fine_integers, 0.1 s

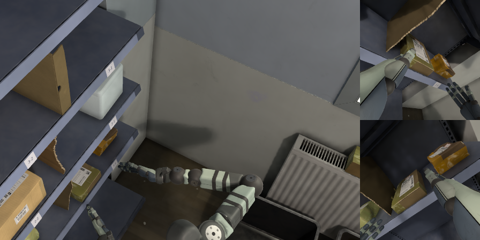R 460 -328 75, 44 89 -7, 88 -45 -15, 23, tips 47 87 62, 23 120 81, 3 126 89, -15 122 81. L 454 -182 80, 4 -100 -2, -97 -5 24, 25, tips 47 -87 62, 22 -120 82, 3 -128 86, -15 -122 81. Camera 2 474 1715, 20 -57 -80, -88 -46 10
45966,-32751,7492,-16442,-8534,-13863,2328,4704,8730,6228,2255,12042,8112,331,12593,8942,-1457,12242,8144,45445,-18225,8011,13587,-10193,10541,2459,4681,-8710,6224,2229,-12015,8156,339,-12844,8590,-1494,-12249,8134

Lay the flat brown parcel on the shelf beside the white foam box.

47232,-32241,7453,-16053,-8651,-13198,2332,4634,8735,6218,2256,12014,8100,332,12866,8578,-1460,12363,8043,47052,-18229,7969,13928,-9844,10389,2455,4691,-8705,6227,2220,-11968,8173,392,-12773,8640,-1505,-12348,8058
